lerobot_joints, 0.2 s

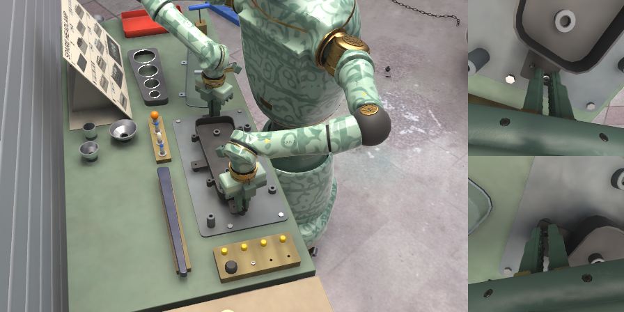R joints 120 12 -111 122 -106 79 -110, 358 -18 43, 1 0 -100, -21 98 0, 8. L joints 117 55 -114 100 123 -92 146, 520 315 43, 0 0 -100, -97 24 0, 8. Torso joints 239. Base. Camera 1057 946 1083, -44 -54 -72, -78 62 0
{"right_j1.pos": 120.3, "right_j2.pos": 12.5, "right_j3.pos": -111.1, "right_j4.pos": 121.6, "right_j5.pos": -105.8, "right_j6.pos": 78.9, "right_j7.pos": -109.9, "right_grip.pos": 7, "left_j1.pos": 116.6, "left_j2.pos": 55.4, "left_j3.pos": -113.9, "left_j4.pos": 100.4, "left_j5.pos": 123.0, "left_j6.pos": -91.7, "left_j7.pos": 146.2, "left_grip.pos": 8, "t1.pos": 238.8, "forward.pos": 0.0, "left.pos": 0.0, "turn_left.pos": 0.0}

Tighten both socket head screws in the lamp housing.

{"right_j1.pos": 120.2, "right_j2.pos": 12.7, "right_j3.pos": -111.0, "right_j4.pos": 121.7, "right_j5.pos": -105.9, "right_j6.pos": 79.1, "right_j7.pos": -108.6, "right_grip.pos": 0, "left_j1.pos": 116.3, "left_j2.pos": 55.3, "left_j3.pos": -113.6, "left_j4.pos": 100.1, "left_j5.pos": 123.0, "left_j6.pos": -91.8, "left_j7.pos": 144.7, "left_grip.pos": 0, "t1.pos": 238.8, "forward.pos": 0.1, "left.pos": 0.0, "turn_left.pos": 0.0}
